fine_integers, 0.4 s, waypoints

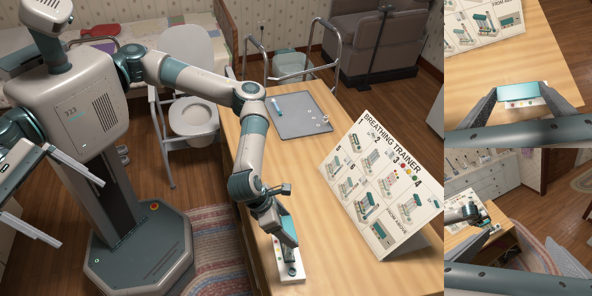R 486 -263 1250, 74 27 -62, 12 -95 -28, 128. L 764 142 911, 37 33 -87, 67 -74 1, 93. Base. Camera 975 -360 1780, -48 53 -70, 79 61 -7
48573,-26338,125033,-25813,134,-11712,12800,76412,14219,91102,-26745,-10379,-7220,9318,0,0,0

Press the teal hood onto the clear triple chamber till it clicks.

48458,-26379,125051,-25804,137,-11733,12800,76344,14142,91429,-26743,-10386,-7269,8148,3,1,-1
